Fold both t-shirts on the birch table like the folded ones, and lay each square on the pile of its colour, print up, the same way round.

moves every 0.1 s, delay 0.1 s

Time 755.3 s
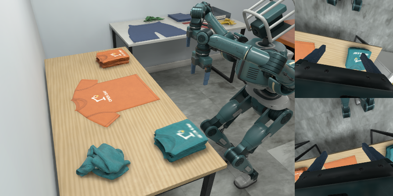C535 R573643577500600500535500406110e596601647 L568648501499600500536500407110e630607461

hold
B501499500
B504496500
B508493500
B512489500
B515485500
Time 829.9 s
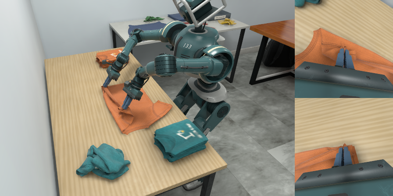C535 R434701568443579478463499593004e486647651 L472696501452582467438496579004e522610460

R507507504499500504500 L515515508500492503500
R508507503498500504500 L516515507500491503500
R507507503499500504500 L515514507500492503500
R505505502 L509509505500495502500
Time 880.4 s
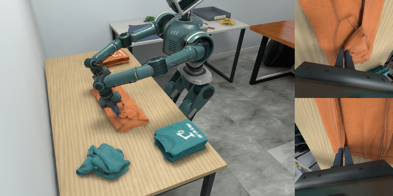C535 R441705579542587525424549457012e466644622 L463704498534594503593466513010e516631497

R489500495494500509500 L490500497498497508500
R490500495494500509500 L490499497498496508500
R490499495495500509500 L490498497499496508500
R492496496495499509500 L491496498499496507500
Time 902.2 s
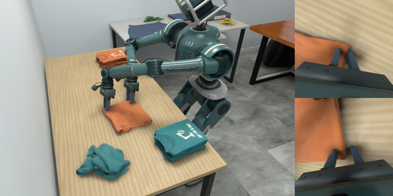C535 R477708534489595472449518584043e476654623 L444708514490595471448520583014e513632498

R504503493 L502504496
R503502494499500499465 L502504496
R502502496 L502504496
R501503497 L502504495500499499500
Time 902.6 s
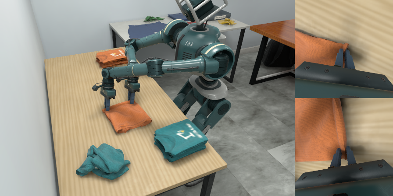C535 R479708531490595471449520583010e476655622 L445708513490595471448520583007e513631495

hold
L501504498
hold
hold
R500503501
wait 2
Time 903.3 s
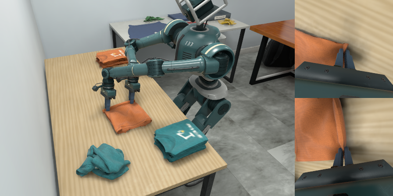C535 R479707531490595470449521583007e476655621 L445707512490595471448520583007e513631495

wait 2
R502493495503500500500 L502494493502501500500
R504483489504500501500 L504483487503501501500
R505478486504501502500 L505478484504501501500
R505476487504501502500 L506476486503501501500
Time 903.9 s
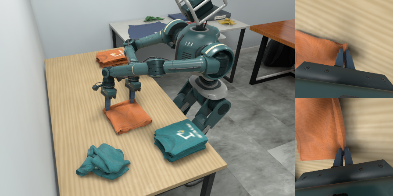C535 R480702527489596475449516584006e475652615 L446702508489596475449516585006e515625487

R506476487504501502500 L506476487503501502500
R506477486503501501500 L506477486503501502500
R506477486503500501500 L506477486504501501500
R506477486503500502500 L506477486504501501500
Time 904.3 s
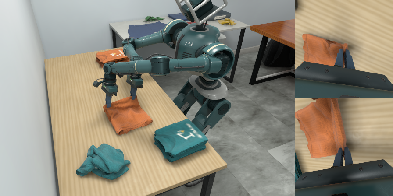C535 R482693522487597480450511586006e474648607 L449692503486597479450511586006e518619478

R507477486503501502500 L506478486503501502500
R507477486504501502500 L506478487503501502500
R506478486504501502500 L506477487503501501500
R506477487503501502500 L506477486503501501500
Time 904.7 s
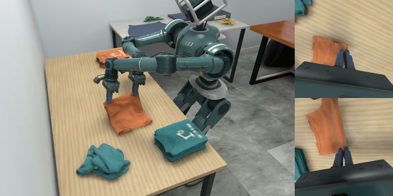C535 R485682516483597485450504587006e474642596 L452682497483597485451505587006e523613469

R505477488503501502500 L506477487504500502500
R504476490503500502500 L505477489504500502500
R503475492503499501500e503474486 L503476490503500501500
R502474494503499501500 L502475492503499501500
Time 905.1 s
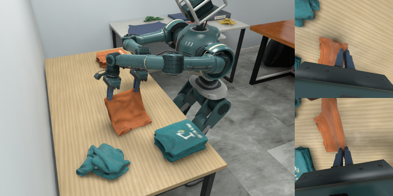C535 R488672511480598490451499587006e475634587 L454672491480598490451499587006e529608461

R501474495503499502500e504467492 L502473494503498502500
R500473497503498502500e505463494 L502473494503498501500
R500472497503498501500e506466496 L501473495503498501500
R499474497503498501500e508470494 L501474494503498501500
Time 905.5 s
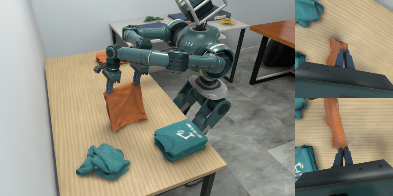C535 R488658509478597495449493585006e478616582 L455658488478597494449494586006e534603458

R499473497503498501500e508475494 L501473494503499502500
R500473497503498501500e509475494 L501473494503499502500
R499474498503499502500e511473495 L501475495503498501500
R497477500503498502500e511473497 L500477495503498501500
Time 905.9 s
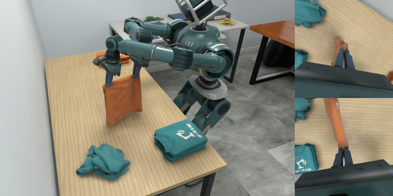C535 R487647508476597498447488584006e482605580 L456647486476597498447489584006e537599456

R494480501504495502500e510477500 L499480496503496502500
R491484503504493502500e506484502 L498484497503493502500
R489488506504492502500 L498489499504491502500
R487491507504491502500 L498491500504491502500
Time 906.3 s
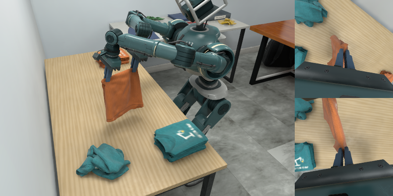C535 R484639509473596502439482578006e485597581 L455639484474596501440483578006e539596456

R492496504 L499495500502494502500
R498499501501498501500
L500500499501499500500
R500500500
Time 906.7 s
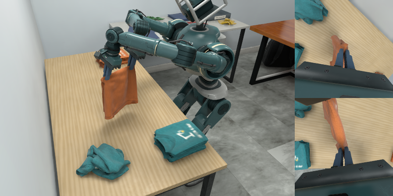C535 R482638510472596502436479574006e485597581 L455638484472596502436480574006e539596456

hold
hold
R494497504501495501500e501494505 L498497500501496501500
R488494507503491502500e502489509 L497494500503491502500
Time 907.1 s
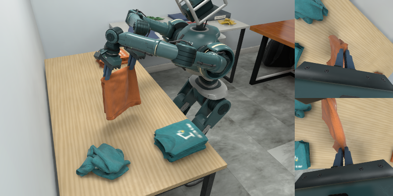C535 R481638511471596503434478572006e485596582 L454638484472596502434479572006e539596456

R485492508504490502500e502490509 L497493500504489502500
R485492508504490502500 L497493499504490502500
R485493508504489502500 L497493499504490502500
R485493508504489503500 L497492499504489503500
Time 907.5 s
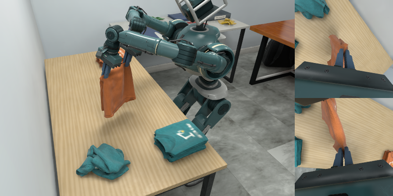C535 R475635514468595503425473561006e485593585 L453635484469595503426474561006e540595456

R485492509504490503500 L497492499504489503500
R486492508505490502500 L497493499504490502500
R485493508505490502500 L497493499504490502500
R484493508504490503500 L497493499504489502500
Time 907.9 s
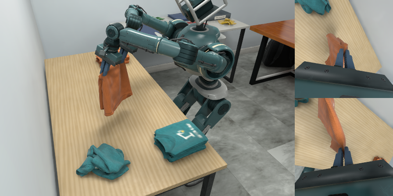C535 R469632517465593504418467546006e485592588 L452632483465594503418467547006e540594456

R484494507503489503500 L497494500504489503500
R484495506503489503500 L496495501503490503500
R482497505503489503500 L495496502503490503500e501493504
R481497505502489503500 L495497503502489503500e500493505
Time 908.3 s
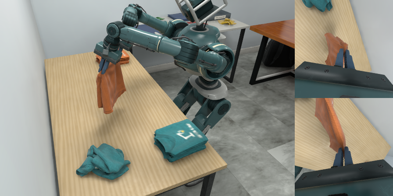C535 R461629520460592503413461531006e484592592 L450629483460592503413462532006e541593456

R480498505502489503500 L495498504501489503500e499495504
R480499504502489503500 L494499504502489503500
R480499504502490503500 L494499504502489503500
R479499504501489503500 L494499503501489503500
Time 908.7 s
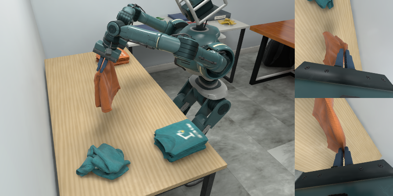C535 R453628522456590499411456515006e482593596 L448628485456590498411457516006e541591458

R480498504501489503500 L494498504501489503500
R480498504502489503500 L494498504502489503500
R480499503502489504500 L494498504502489504500
R480499504501490504500 L494499503502490504500
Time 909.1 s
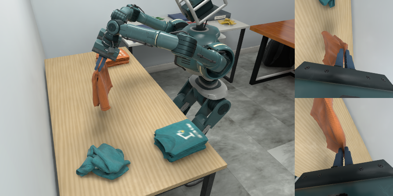C535 R444628524452588493412452499006e480594600 L445628487453588493412453500006e539589461

R480499504501489503500 L494499504502489503500
R479498504502489503500 L494498504501489503500
R480498503502489503500 L495498504501489503500
R481499503502489503500 L495498503502489503500
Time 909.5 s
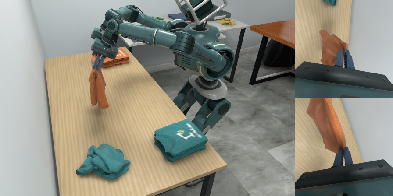C535 R434627525450586487416448484006e479596603 L442627489450586487416449485006e538588464

R481499504501489503500 L495499503502489503500
R481499504501490503500 L495499504501490503500
R488499502501494502500 L497499502501494502500
hold
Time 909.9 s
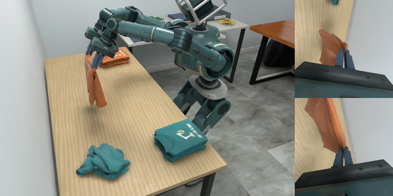C535 R426627527449584481422445471006e478598606 L440627490449584481421446471006e536586468

hold
hold
R500500501
L500500500
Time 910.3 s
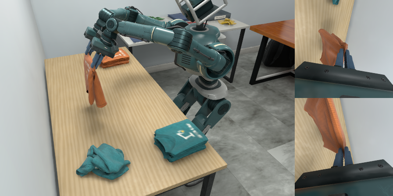C535 R426627527449584481422445470006e477599606 L440627490449584481422446470006e536586468

hold
hold
hold
hold
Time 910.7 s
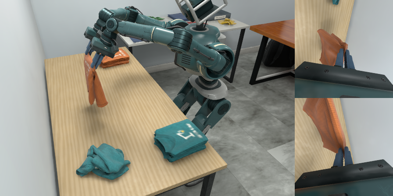C535 R426626527449584481422445470006e477599606 L440627490449584481421446470006e536586468

hold
hold
hold
hold
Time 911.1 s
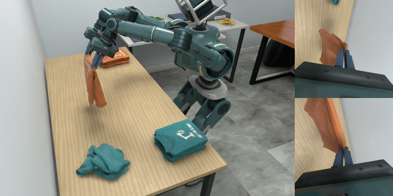C535 R426626527449584481422445470006e477598606 L440627490449584481421446471006e536586468

hold
hold
hold
hold
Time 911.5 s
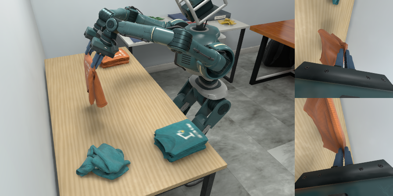C535 R426626527449584481422445470006e477598606 L440627490449584481421446471006e536586468

hold
hold
hold
hold
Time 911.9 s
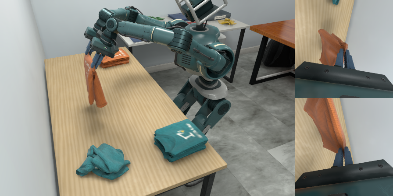C535 R426626527449584481422445470006e477599606 L440627490449584481421446471006e536586468

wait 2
B500499500
B499497500
B498494500
B498492501
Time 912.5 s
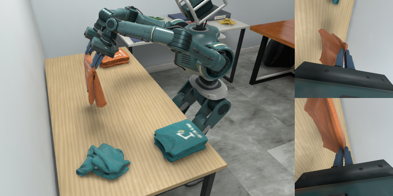C535 R426627528449584481422445470006e477599607 L440627491449584481421446470006e536586470

B497490501
B497489501
B496487501
B495484501
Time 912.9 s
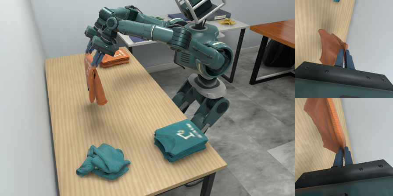C535 R426626532449584481422445470006e477598612 L440627496449584481422446470006e536586475

B495482501
B495480502
B494479502
B493477502
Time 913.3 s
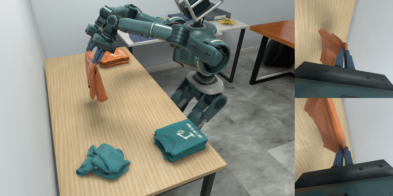C535 R425627541449584480422445470006e476598621 L439627504449584481422446470006e535586483

B492475502
B492473502
B492472502
B492470502
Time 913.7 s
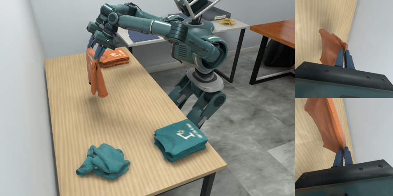C535 R424626552449584480422445469006e474598632 L439627516449584480422446469006e535586495

B491469503
B490468503
B490466503
B490465502
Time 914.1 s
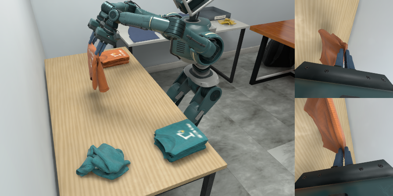C535 R423626565449584480423445468006e473598646 L438626529449584480422445469006e534586510

B490464502
B490464503
B489463503
B489462503
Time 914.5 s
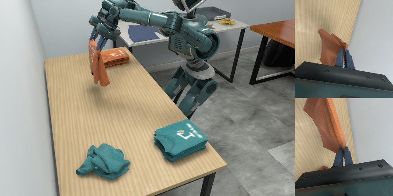C535 R421627581449584479423445468006e470598662 L437627545450584480422446468006e533586526

B489461503
B489461503
B488461503
B488461503
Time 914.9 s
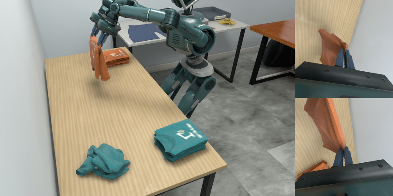C535 R420627598450584479423445467006e468599679 L435627562450584479423446467006e532586544

B488460504
B489460504
B489460503
B489461503
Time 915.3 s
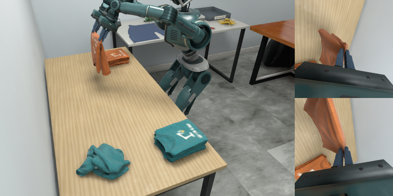C535 R418627614450584478423445466006e465598696 L434627579450584479423446467006e530586562

B488461503
B489462503
B489462503
B489463503
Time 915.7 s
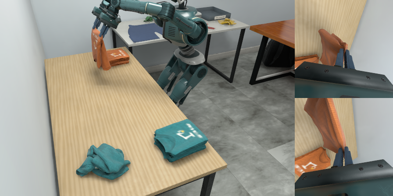C535 R416626631450584478424445466006e462598713 L432627595450584478423446466006e529586579

B489464503
B490465503
B490466502
B491467502
